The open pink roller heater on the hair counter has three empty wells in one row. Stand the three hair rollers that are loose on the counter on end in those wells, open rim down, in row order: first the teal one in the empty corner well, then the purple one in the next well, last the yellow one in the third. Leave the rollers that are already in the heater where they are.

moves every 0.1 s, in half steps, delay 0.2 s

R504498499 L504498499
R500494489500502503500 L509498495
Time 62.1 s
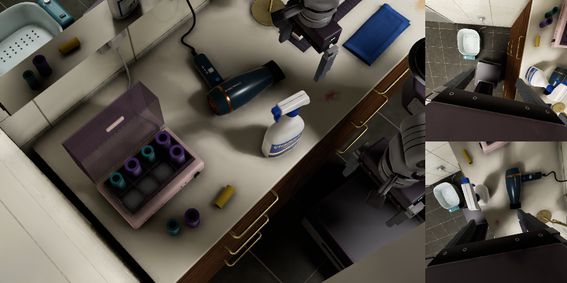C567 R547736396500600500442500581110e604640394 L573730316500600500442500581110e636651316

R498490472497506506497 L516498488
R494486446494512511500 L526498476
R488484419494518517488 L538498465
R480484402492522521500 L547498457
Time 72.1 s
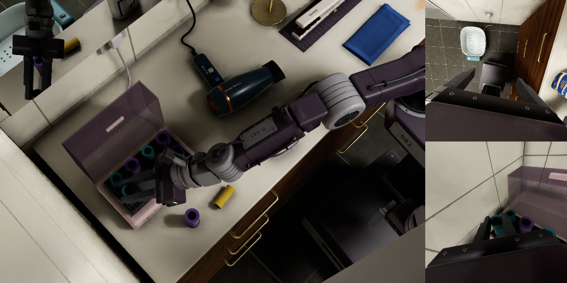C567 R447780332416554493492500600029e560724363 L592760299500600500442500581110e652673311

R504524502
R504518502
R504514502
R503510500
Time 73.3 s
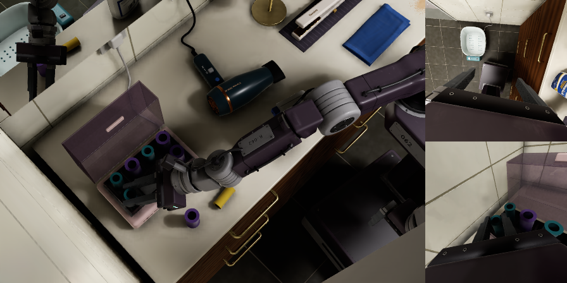C567 R447787333416553494492500600029e559728363 L592760298500600500442500581110e652673311

hold
hold
R504498499500500500510
R503498500500500500507
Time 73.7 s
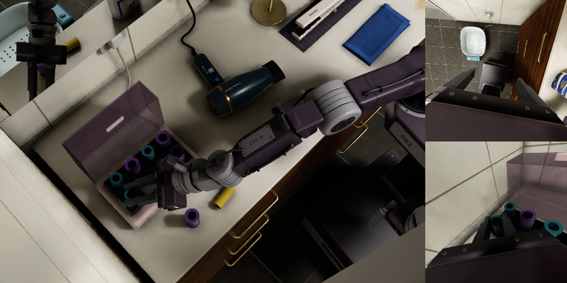C567 R448787332416553494492500600029e559728362 L592760298500600500442500581110e652673311

hold
R504498502
R504492502
R504478502
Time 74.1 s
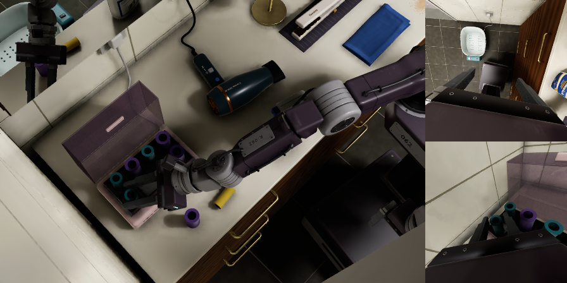C567 R448787332416554494492500600036e559728362 L592760298500600500442500581110e652673311

R506462500
R514448498
R531450493502504496510
R564472484500508489500
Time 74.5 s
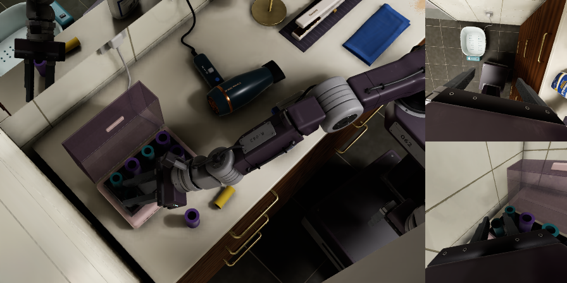C567 R448780332416553493492500600036e561723363 L592760299500600500442500581110e652673311

R594496475501512483516
R609512473499514482500
R611522473499514482500
R606530476501514480500
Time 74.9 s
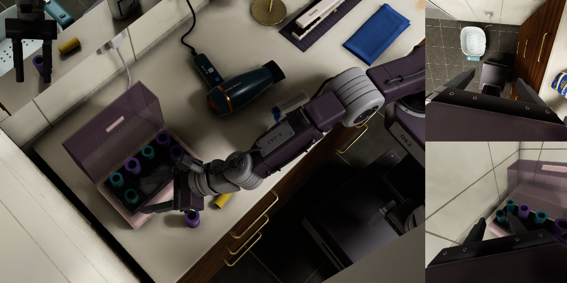C567 R465778328421561499500501600057e568709359 L592760298501600500442500581110e652673311

R593536480501514483500
R566536486500510489500
R539530492500504492500
R519516496
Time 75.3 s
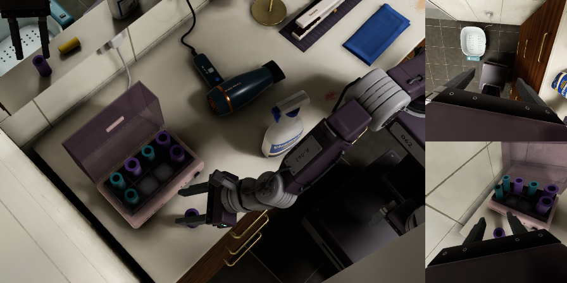C567 R483784324428569506508500600057e575704354 L592760298500600500442500581110e652673311

hold
L501498501
hold
hold
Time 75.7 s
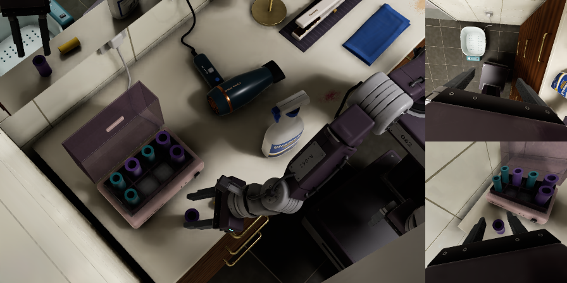C567 R485787323430571506509500600057e575705353 L592760298500600500442500581110e652673311

hold
hold
R501500501
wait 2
R501512501500502500497
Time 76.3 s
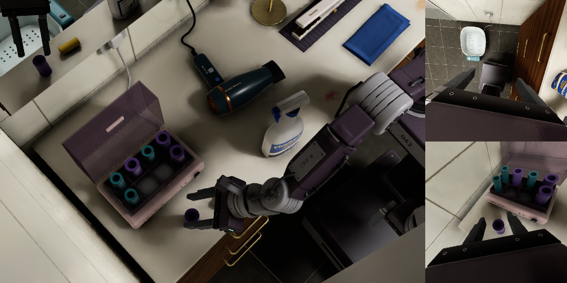C567 R485787323430571506509500600057e575705353 L592760298500600500442500581110e652673311

R501528501500502500496
R500546500
R500554500499500501496
R501546501
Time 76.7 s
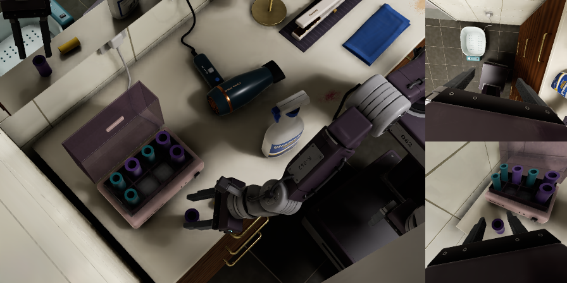C567 R484791323430571507510500600053e573708352 L592760298500600500442500581110e652673311

R503532500500500500496
R503516500
hold
hold
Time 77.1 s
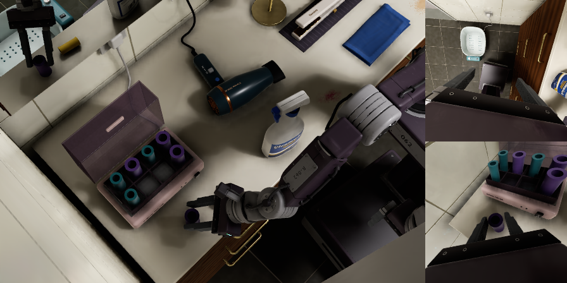C567 R484800323430571507510500600045e572713350 L592760298500600500442500581110e652673311

hold
R503498500500500500496
hold
R503498500500500500496
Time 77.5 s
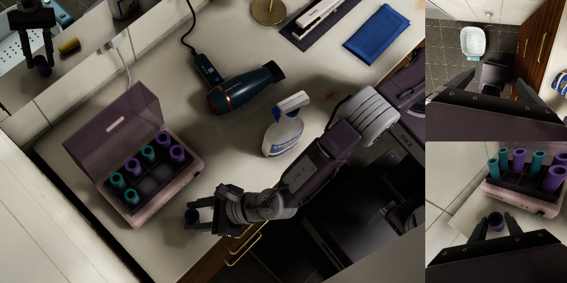C567 R484800323430571507510500600041e572713351 L592760298500600500442500581110e652673311

hold
R501498501500500500496
hold
R501498501499500501496
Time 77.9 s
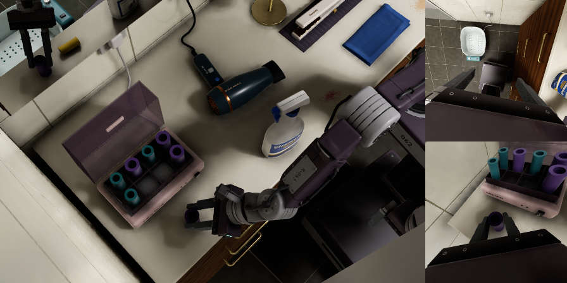C567 R484800323430571507510500600035e572713350 L592760298500600500442500581110e652673311

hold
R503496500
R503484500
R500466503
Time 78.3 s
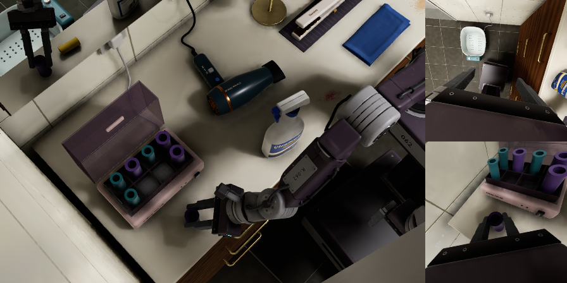C567 R484800323429571507510500600035e572713351 L592760298500600500442500581110e652673311

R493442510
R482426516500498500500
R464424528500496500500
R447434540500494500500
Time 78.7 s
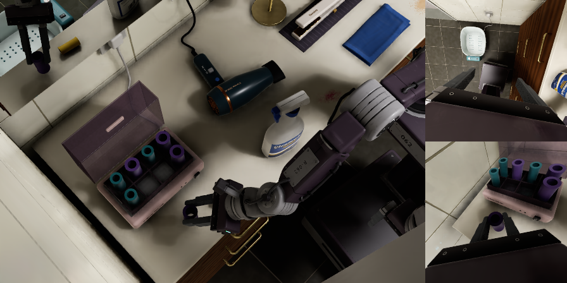C567 R481788325429571506508500600036e573707353 L592760298500600500442500581110e652673311

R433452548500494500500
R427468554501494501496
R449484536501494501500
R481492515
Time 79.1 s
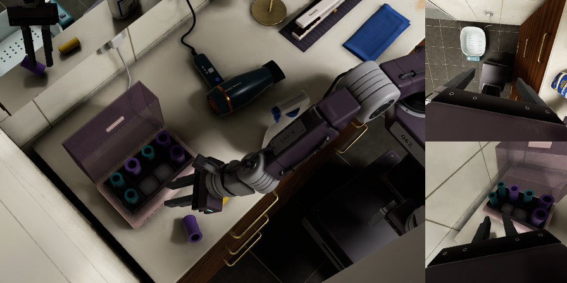C567 R469780334430571503505500600030e568707361 L592760298500600500442500581110e652673311

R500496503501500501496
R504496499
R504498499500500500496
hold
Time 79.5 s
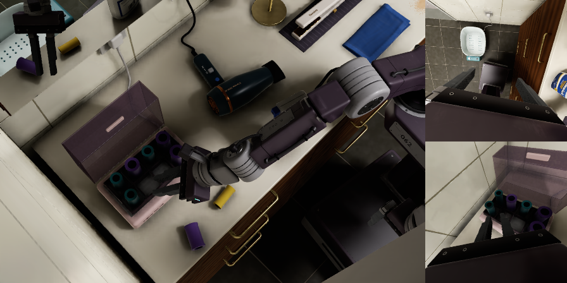C567 R466779336429571503504500600023e567707362 L592760299500600500442500581110e652673311

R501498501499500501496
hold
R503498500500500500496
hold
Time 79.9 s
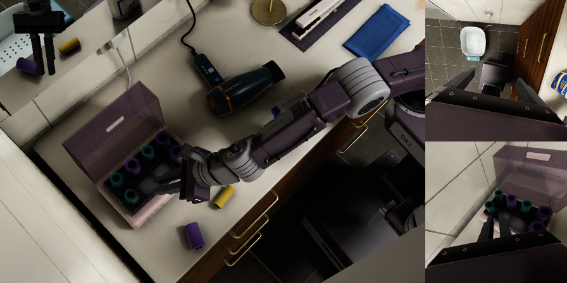C567 R466779336429571502504500600015e567707362 L592760299500600500442500581110e652673311

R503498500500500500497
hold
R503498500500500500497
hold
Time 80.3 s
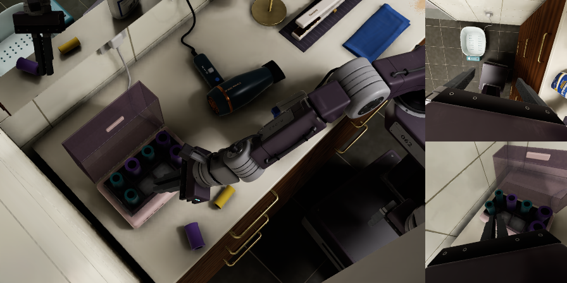C567 R466779336429571502504500600006e567707362 L592760298500600500442500581110e652673311

R507500493501498499515
R516502485502494496500
R528508469500486492540
R541516454501478486532
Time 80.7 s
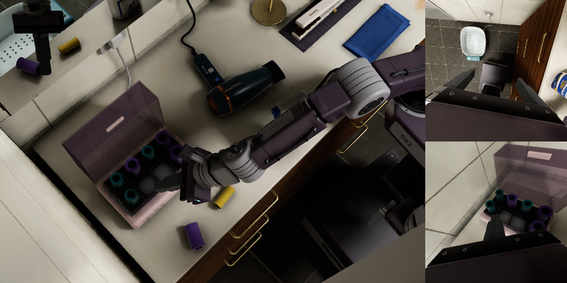C567 R467780334430572501502500600012e567707362 L592760299500600500442500581110e652673311

R552524441502472482537
R559528434504470480500
R559534434505470479506
R556542437502470479500
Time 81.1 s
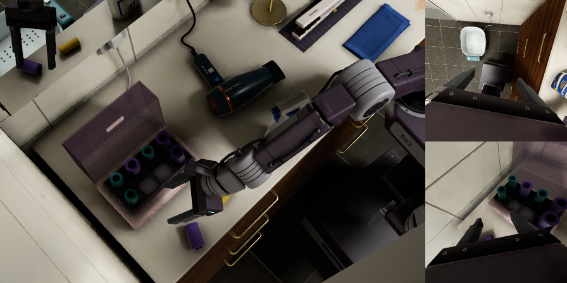C567 R477785323440579491484499599076e569707360 L592760299500600500442500581110e652673311

R547544448501476483500
R531538469500484489500
R516526485500492494500
hold
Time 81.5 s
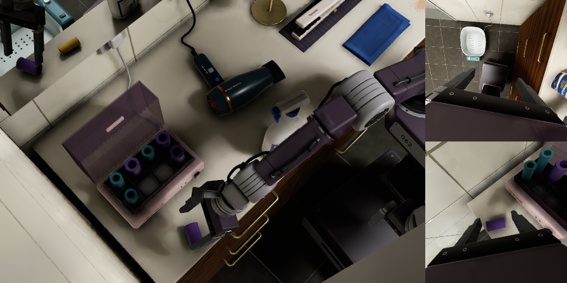C567 R486794313452586484467500594080e569711357 L592760298500600500442500581110e652673311

R504502499
R503498500500500500500
hold
hold
R501512501
